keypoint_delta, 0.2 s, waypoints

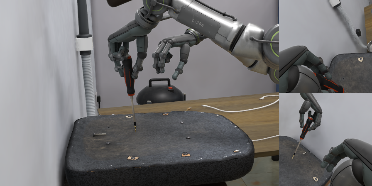R 84 298 1537, -33 87 -37, -78 -47 -42, 44, tips 18 24 148, 28 86 149, 8 86 149, -12 48 79, -26 47 71. L -39 247 1299, -10 99 2, 72 9 -69, 21, tips 18 -35 148, 28 -72 148, 8 -75 149, -12 -48 77, -25 -47 69. Camera 672, -1 23 97, 100 4 0

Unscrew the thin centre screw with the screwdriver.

R500500500504502502497498498t500500500m500501499r500500499l500500500 L500501501488499511511502488t502476492i499509497m499513495r500500496l501499497
